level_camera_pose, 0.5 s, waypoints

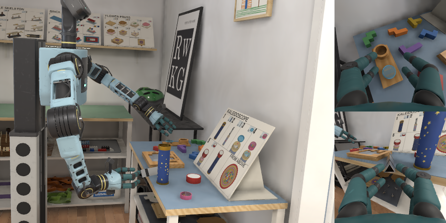R -103 493 1352, 78 0 63, 63 0 -78, 22, tips 18 -19 131, 19 19 131, -19 20 131, -19 -19 131. L 40 421 1891, 78 59 -21, -26 0 -97, 54, tips 19 35 131, 19 -35 131, -19 -35 131, -19 35 131. Camera 501, 1 17 99, 100 -5 0
R474623588578500563563500422022t500500500i500500500m500500500r500500500 L510605723578559479474500403054t500500500i500500500m500500500r500500500

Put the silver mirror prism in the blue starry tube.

R480623593577500563563500423011t500507499i500492499m500494499r500507499 Lm500499500
